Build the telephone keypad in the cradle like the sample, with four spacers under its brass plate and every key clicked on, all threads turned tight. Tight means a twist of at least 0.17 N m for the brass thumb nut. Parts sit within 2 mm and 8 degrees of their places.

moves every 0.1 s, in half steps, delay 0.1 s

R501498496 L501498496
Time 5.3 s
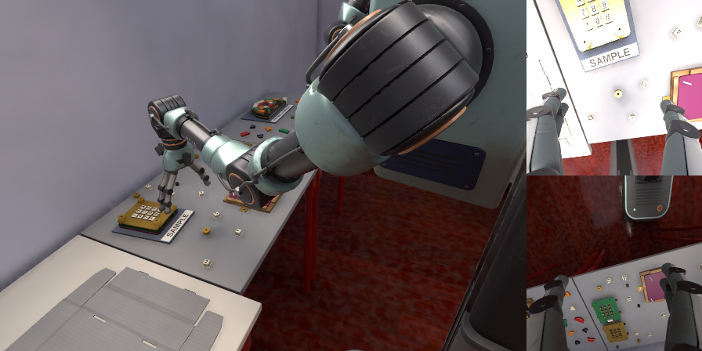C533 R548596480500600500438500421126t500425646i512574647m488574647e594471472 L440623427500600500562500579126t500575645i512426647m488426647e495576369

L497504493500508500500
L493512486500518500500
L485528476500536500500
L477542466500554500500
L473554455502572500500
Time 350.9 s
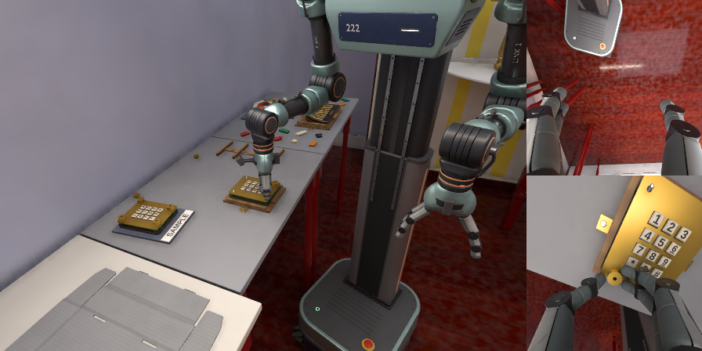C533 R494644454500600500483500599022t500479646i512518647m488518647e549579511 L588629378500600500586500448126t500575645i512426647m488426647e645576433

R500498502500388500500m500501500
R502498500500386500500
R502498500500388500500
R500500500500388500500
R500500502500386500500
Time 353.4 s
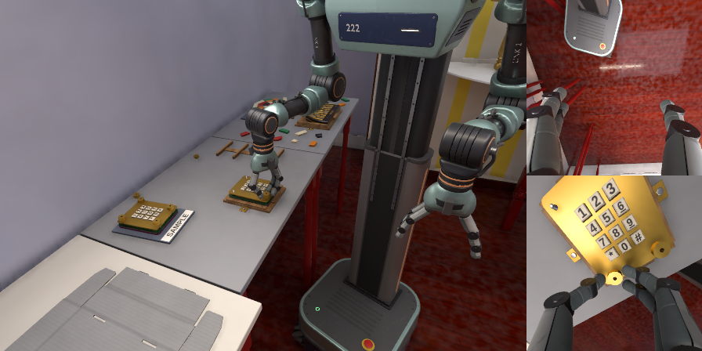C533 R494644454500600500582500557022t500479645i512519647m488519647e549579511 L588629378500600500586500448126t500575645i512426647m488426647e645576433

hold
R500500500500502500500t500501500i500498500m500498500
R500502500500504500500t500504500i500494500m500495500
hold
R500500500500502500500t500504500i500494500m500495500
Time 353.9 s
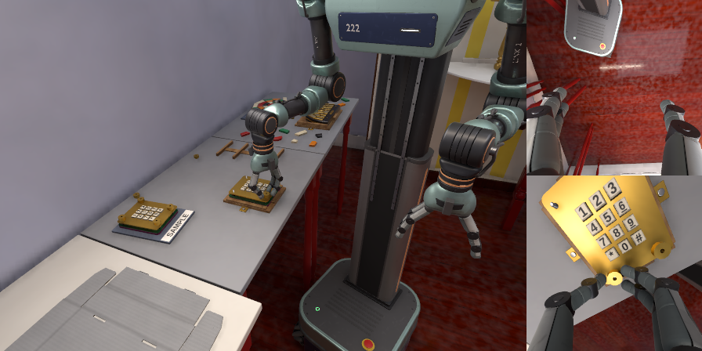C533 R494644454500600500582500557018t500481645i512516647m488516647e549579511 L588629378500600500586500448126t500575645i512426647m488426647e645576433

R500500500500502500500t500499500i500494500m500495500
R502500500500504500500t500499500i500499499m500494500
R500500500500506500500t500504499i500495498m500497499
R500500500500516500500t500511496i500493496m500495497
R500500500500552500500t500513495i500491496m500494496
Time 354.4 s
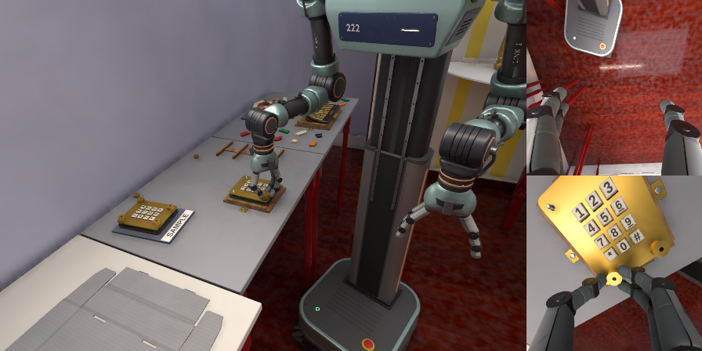C533 R494644454500600500586500551012t500483645i512513647m488512647e549579511 L588629378500600500586500448126t500575645i512426647m488426647e645576433

R500500500500592500500t500509497i500493498m500495498
R500498500500608500500t500509497i500493498m500495498
R502498500500612500500
R502498500500612500500i500492497m500494498
R502498500500614500500t500510497
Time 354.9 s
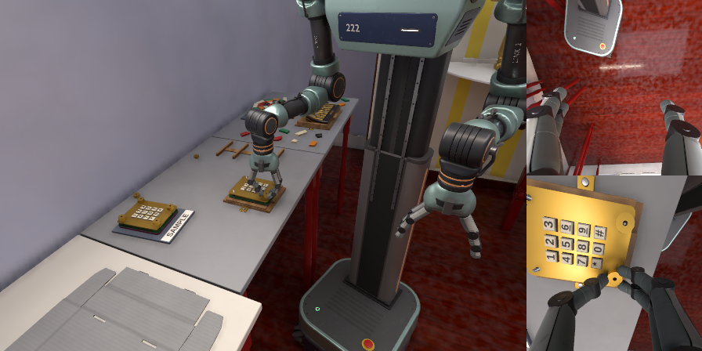C533 R494644454500600500590500457011t500484645i512512647m488512646e549579511 L588629378500600500586500448126t500575645i512426647m488426647e645576433

R500498500500612500500t500511496i500491497m500493498
R500498500500612500500
R502500500500612500500m500493497
R502500500500612500500t500512495i500491496
R500498500500612500500i500490496
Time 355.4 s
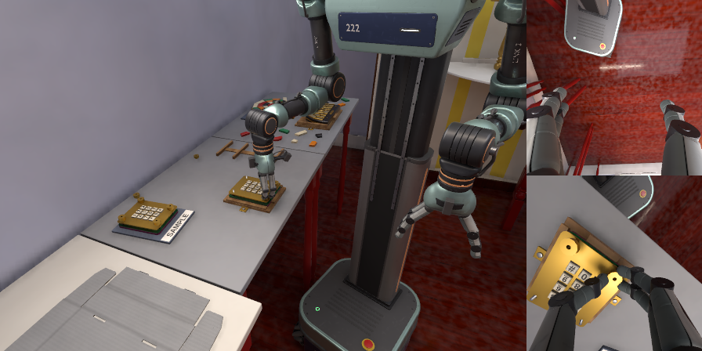C533 R494644454500600500507500400011t500484645i512512647m488511646e549579511 L588629378500600500586500448126t500575645i512426647m488426647e645576433

R500498500500614500500
R500498500500614502500t500513495m500493497
R500498500500610502500
R500498500500614500500
R500498500500614500500
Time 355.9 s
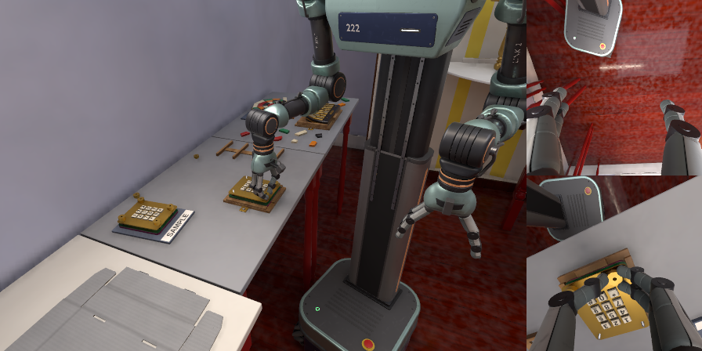C533 R494644454500600500415500447011t500484645i512512647m488512646e549579511 L588629378500600500586500448126t500575645i512426647m488426647e645576433

R500498500500612500500
R500498500498614500500
R500498500498614500500
R502498502500614500500
R502498502502612500500
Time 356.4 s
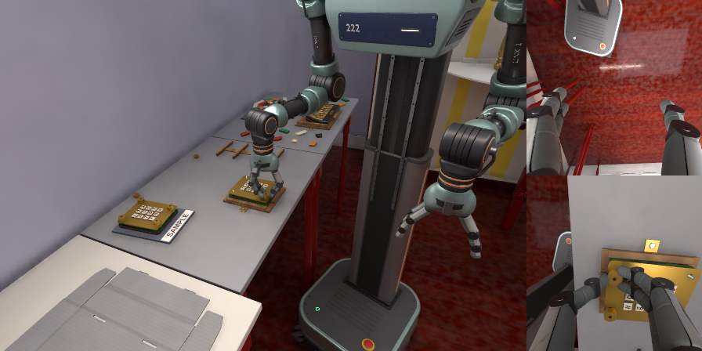C533 R494644454500600500413500549011t500484645i512512647m488512646e549579511 L588629378500600500586500448126t500575645i512426647m488426647e645576433

R500498502500610500500
R500498502500612500500
R502498502500612500500
R502498502500614500500
R502498502500614500500
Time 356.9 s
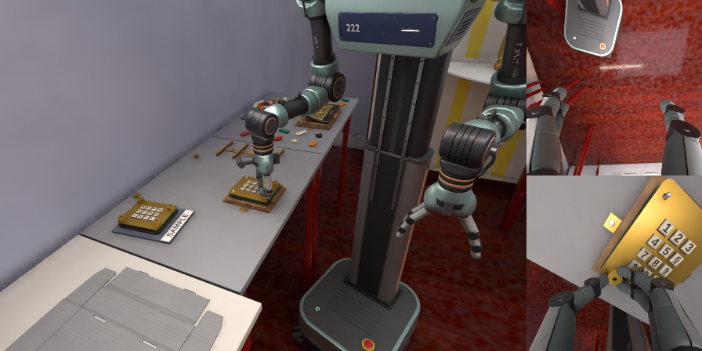C533 R494644454500600500489500599011t500484645i512512647m488512646e549579511 L588629378500600500586500448126t500575645i512426647m488426647e645576433

R502498502500612500500
R502498502500578500500
R502498502500532500500
R500498502500508500500
hold
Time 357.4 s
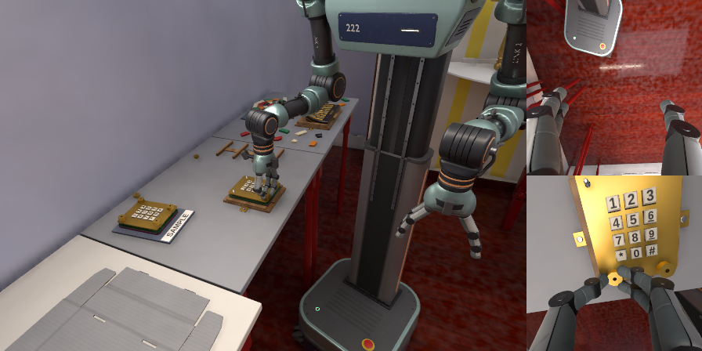C533 R494645454500600500554500584011t500484645i512512647m488512646e549579511 L588629378500600500586500448126t500575645i512426647m488426647e645576433

Rt500511495i500492497
R500498502500498500500t500505498i500496499m500497499
R500496502t500499500i500501500m500501500
R500496502500494500500t500498500i500502500m500502500
R500496500500486500500t500497500i500503500m500503500
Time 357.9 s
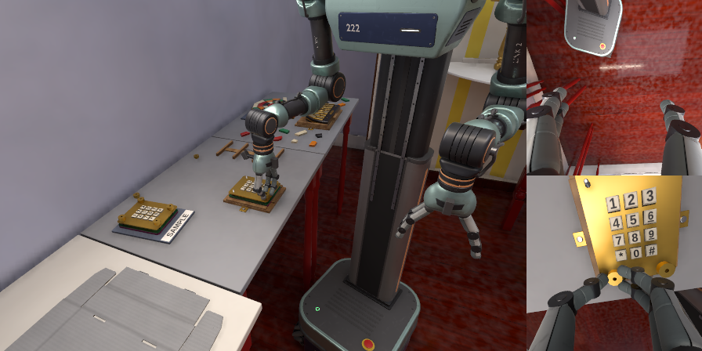C533 R494644454500600500552500585014t500482645i512513647m488513646e549579511 L588629378500600500586500448126t500575645i512426647m488426647e645576433

R502496500500456500500t500497500i500504500m500504500
R502496500500416500500
R500498502500396500500t500499500
R500498500500390500500i500503500m500502500
R502498500500386500500m500502500
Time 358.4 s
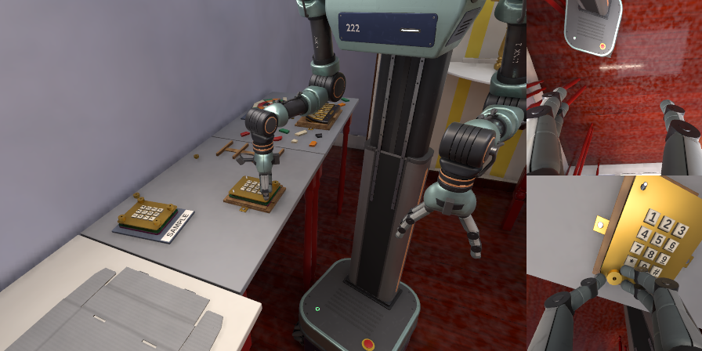C533 R494644454500600500490500599020t500480645i512517647m488517647e549579511 L588629378500600500586500448126t500575645i512426647m488426647e645576433

R502498500500388500500
R502500502500386500500
R500500500500388500500
R500500500500386500500
R500498500500386500500
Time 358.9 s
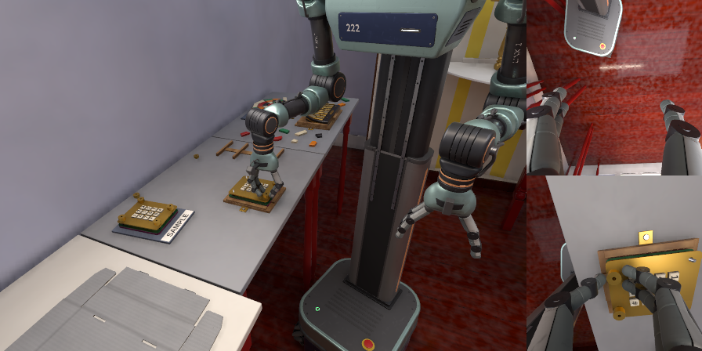C533 R494644454500600500405500530022t500480645i512519647m488519647e549579511 L588629378500600500586500448126t500575645i512426647m488426647e645576433

R502498502500386500500
R502498502500388500500
R502500500500388500500
R500500500500388500500
R500498500500386500500
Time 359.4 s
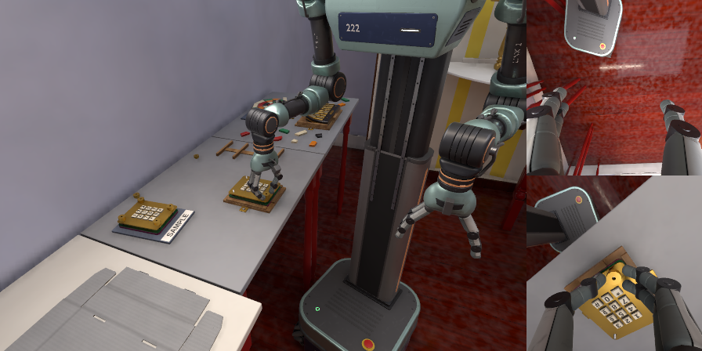C533 R494644454500600500429500430022t500480645i512519647m488519647e549579511 L588629378500600500586500448126t500575645i512426647m488426647e645576433

R500498502500388500500
R502500502500390500500
R502500502500388500500
R500498500502386500500
R500498500502386500500
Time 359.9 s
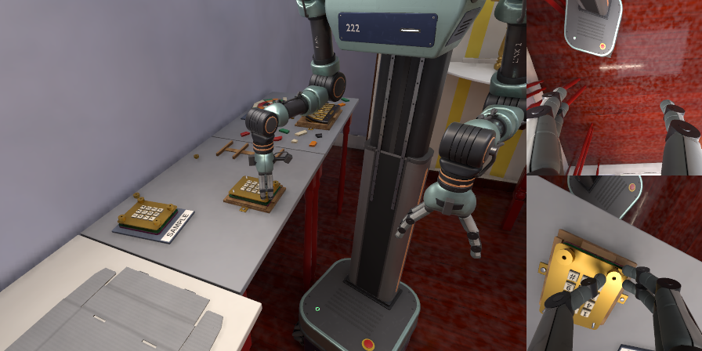C533 R494644454500600500516500401022t500480645i512519647m488519647e549579511 L588629378500600500586500448126t500575645i512426647m488426647e645576433

R500498500500386500500
R502500500500386500500
R502500502500390500500
R500498502500390500500
R500498500500388500500
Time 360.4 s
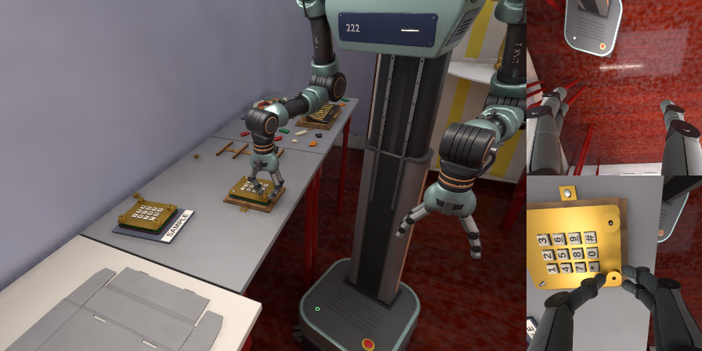C533 R494644454500600500594500466022t500480645i512519647m488519647e549579511 L588629378500600500586500448126t500575645i512426647m488426647e645576433

R500498500500386500500
R502500500500386500500
R500498500500408500500
R500498502500452500500
hold
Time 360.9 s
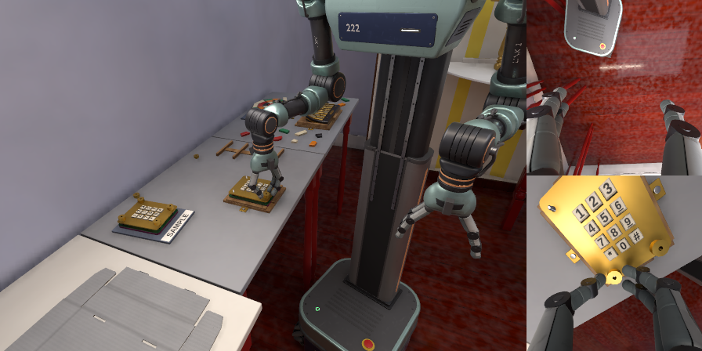C533 R494644454500600500582500557022t500480645i512519647m488519647e549579511 L588629378500600500586500448126t500575645i512426647m488426647e645576433

hold
R502502500t500503500i500495499m500497500
R502502500500504500500t500505500i500494499m500495500
R502502500t500505500
R500502500500502500500t500499500i500495500m500495500
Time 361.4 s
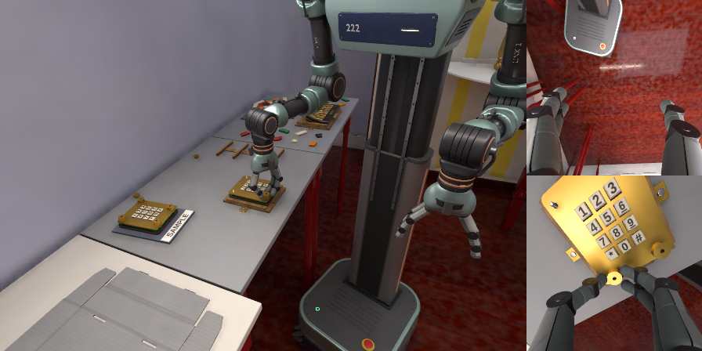C533 R494644454500600500582500557016t500482646i512515646m488515647e549579511 L588629378500600500586500448126t500575645i512426647m488426647e645576433

R502504502500502500500t500499500i500501500m500495500
R502504502500506500500t500502499i500499500m500499500
R500502500500516500500t500513495i500493497m500494497
R500500500500532500500t500521492i500487495m500489495
R500500502500566500500t500514495i500492497m500492497
